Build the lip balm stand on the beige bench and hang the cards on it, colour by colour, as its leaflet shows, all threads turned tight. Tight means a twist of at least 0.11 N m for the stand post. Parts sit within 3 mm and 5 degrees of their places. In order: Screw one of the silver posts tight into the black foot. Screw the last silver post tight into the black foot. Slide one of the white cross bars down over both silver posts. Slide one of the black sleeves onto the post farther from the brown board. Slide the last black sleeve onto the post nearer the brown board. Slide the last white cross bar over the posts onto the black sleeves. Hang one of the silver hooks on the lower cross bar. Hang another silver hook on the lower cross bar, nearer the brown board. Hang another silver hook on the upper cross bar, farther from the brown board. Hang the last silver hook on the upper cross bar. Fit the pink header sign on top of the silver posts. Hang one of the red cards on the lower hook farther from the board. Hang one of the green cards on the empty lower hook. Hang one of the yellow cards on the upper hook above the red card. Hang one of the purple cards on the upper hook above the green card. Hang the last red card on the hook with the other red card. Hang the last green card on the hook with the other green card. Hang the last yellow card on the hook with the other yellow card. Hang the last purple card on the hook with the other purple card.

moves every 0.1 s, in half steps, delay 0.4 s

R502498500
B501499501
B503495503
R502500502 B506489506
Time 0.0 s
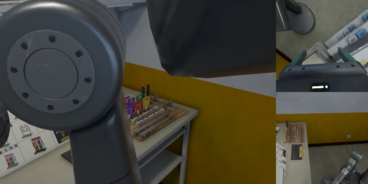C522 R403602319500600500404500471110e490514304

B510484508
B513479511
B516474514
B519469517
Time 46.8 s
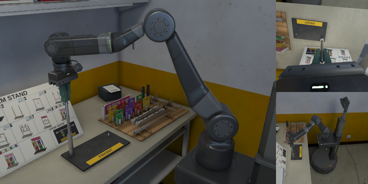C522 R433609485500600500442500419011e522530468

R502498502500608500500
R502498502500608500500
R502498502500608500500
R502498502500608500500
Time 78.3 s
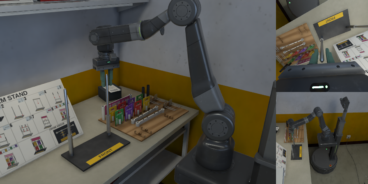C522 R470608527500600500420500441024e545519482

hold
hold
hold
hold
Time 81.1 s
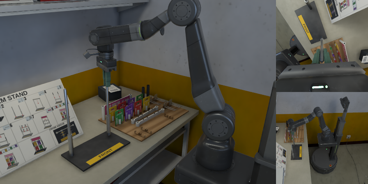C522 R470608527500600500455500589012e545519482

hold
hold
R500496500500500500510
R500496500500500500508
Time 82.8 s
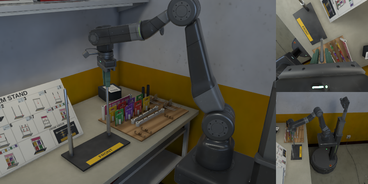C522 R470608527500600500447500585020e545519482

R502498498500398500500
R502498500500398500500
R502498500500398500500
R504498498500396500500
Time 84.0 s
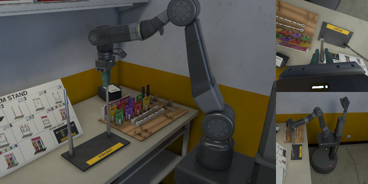C522 R470608527500600500478500403020e545520482

R502498500500398500500
R502498498500398502500
R502498498500398502500
R502498500500398500500
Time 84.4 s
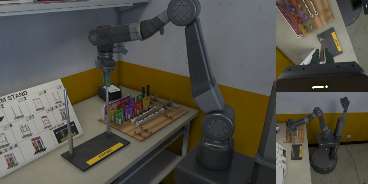C522 R470608527500600500553500416020e545519482

R502500500500398500500
R502500500500398502500
R502498498500396502500
R504498498500396500500
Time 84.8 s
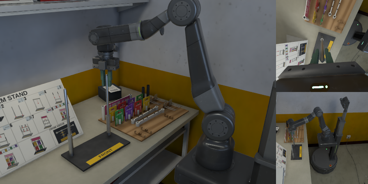C522 R470608527500600500597500478020e545519482

R502498500500398500500
R502498500500422502500
R502498500500462502500
hold
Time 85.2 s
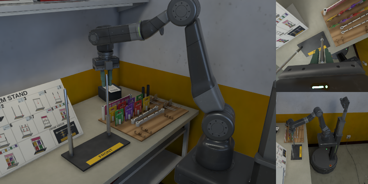C522 R470608527500600500584500554020e545519482

hold
R502500498500502500480
hold
hold
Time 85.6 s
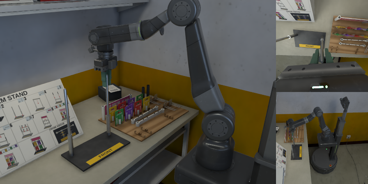C522 R470608527500600500552500586020e545519482

R504498500
hold
hold
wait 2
R502498500500508500500
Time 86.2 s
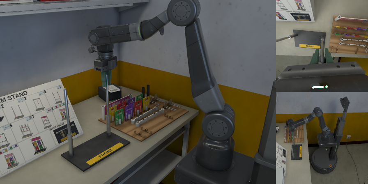C522 R470608527500600500552500585020e545519482

R502500498500522500500
R502500498500550500500
R502500500500582500500
R502500500500600500500
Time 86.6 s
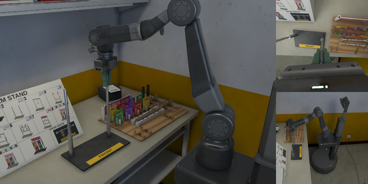C522 R470608527500600500552500585012e545519482

R502500498500606500500
R502500498500608500500
R502500498500608500500
R502500498500606500500
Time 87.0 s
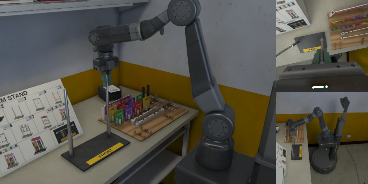C522 R470608527500600500580500560011e545519482

R500500500500606500500
R500500500500608500500
R500500498500608500500
R500500500500608500500
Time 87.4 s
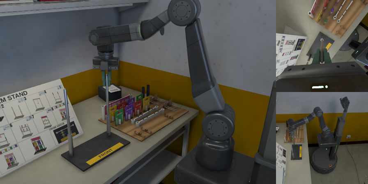C522 R470608527500600500598500482011e545519482

R500500500500608500500
R500500500500608500500
R500500500500606500500
R500500500500606500500
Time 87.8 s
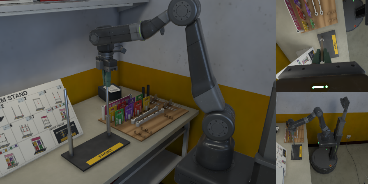C522 R470608527500600500554500416011e545519482

R500500500500608500500
R500500500498608500500
R500498500498608500500
R500498500500608500500
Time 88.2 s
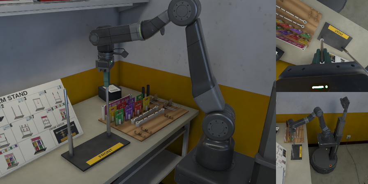C522 R470608527500600500475500403011e545519482

R500498500498608500500
R500498502498606500500
R500498502500606500500
R502498502500608500500
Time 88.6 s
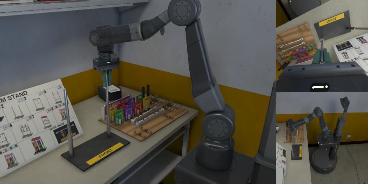C522 R470608527500600500412500452011e545519482

R502498502500608500500
R502498500500608500500
R502498500500608500500
R502498500500608500500
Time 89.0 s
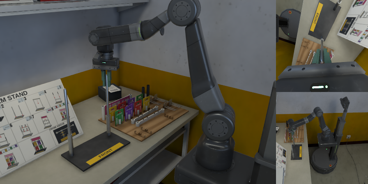C522 R470608527500600500405500531011e545519482

R502498500500608500500
R502498500500582500500
R502498500500538500500
hold
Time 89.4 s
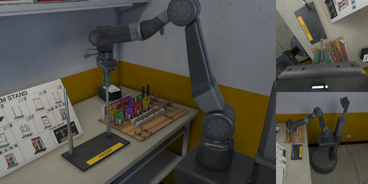C522 R470608527500600500459500591011e545519482

hold
R502498500500500500510
R502498500500500500508
hold
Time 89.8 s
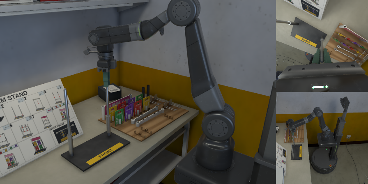C522 R470608527500600500515500599011e545519482

hold
R504498498500494500500
R504498498500456500500
R502498500500416500500
R502500500500400500500
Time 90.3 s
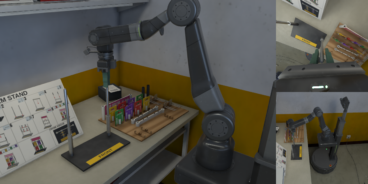C522 R470608527500600500516500599021e545519482

R502500498500398500500
R502498498498398502500
R502498500498398502500
R504498500500398500500
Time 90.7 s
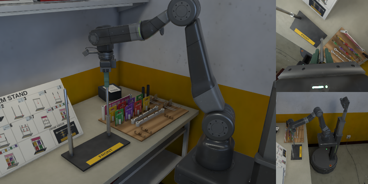C522 R470608527500600500483500599019e545519482

R502498500502398500500
R502498498500398500500
R502498498500396500500
R502500500500396500500
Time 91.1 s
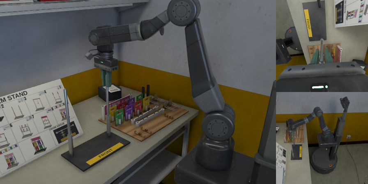C522 R470608527500600499419500558019e545519482

R502500500500398500500
R502498500500398500500
R504498498500398500500
R504498498500398500500
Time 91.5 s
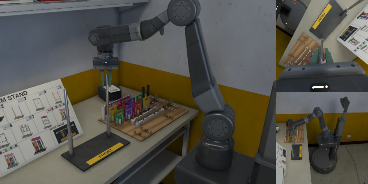C522 R470608527500600500401500483019e545519482

R502498500500398500500
R502498500500396500500
R502500500500396500500
R502498498500398502500
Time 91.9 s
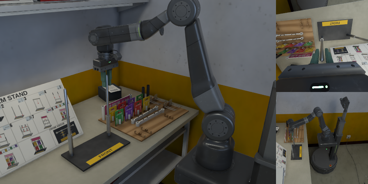C522 R470608527500600500442500419019e545519482

R502498498500398500500
R504498500500398500500
R502500500500398500500
R502498500500398500500
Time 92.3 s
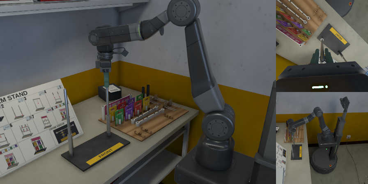C522 R470608527500600500517500401019e545519482

R502498498500396500500
R502498498500396502500
R502498498500398502500
R504498500500398500500
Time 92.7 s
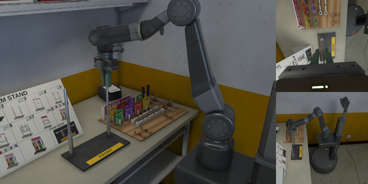C522 R470608527500600500582500442019e545519482

R502500500500398500500
R502500500500398500500
R502498500500404500500
R502498498500440500500
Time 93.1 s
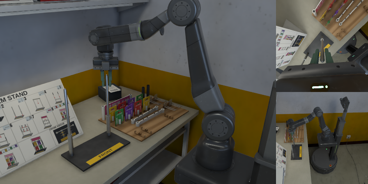C522 R470608527500600500599500517019e545519482

hold
hold
R502498500500500502480
hold
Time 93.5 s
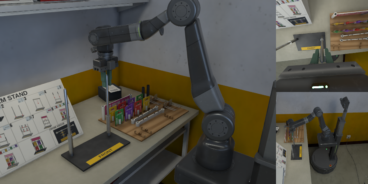C522 R470608527500600500559500581019e545520482

hold
hold
hold
hold
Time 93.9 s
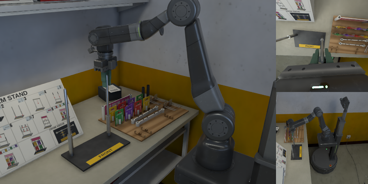C522 R469608527500600500552500586019e545519482

R504498498500504500500
R504500498500516500500
R502500500500534500500
R502500500500566500500
R502500498500594500500
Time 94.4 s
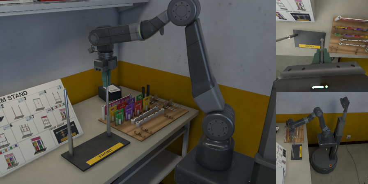C522 R470608527500600500552500586011e545519482

R502500498500604500500
R502500498500606500500
R502500498500608500500
R502500498498608500500
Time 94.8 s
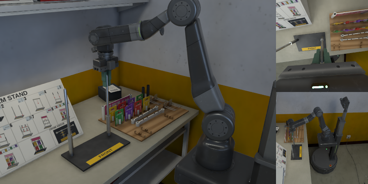C522 R470608527500600500574500567011e545519482

R502500498498608500500
R500500498500608500500
R500500498500606500500
R500500498500606500500
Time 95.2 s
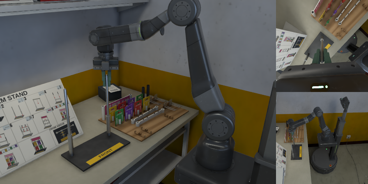C522 R470608527500600500600500493011e545519482

R500500498500608500500
R500500500500608500500
R498500500500608500500
R498500500500608500500
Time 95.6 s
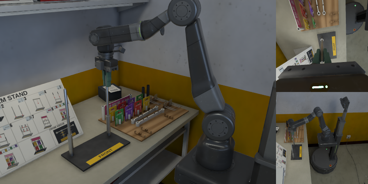C522 R470608527500600500563500422011e545519482

R498500500500608500500
R498500500500606500500
R500500502500606500500
R500500502500608500500
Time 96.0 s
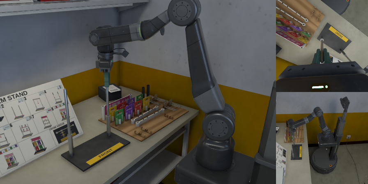C522 R470608527500600500485500401011e545519482

R500500502500608500500
R500500502500608500500
R500500502500608500500
R500500502500608500500
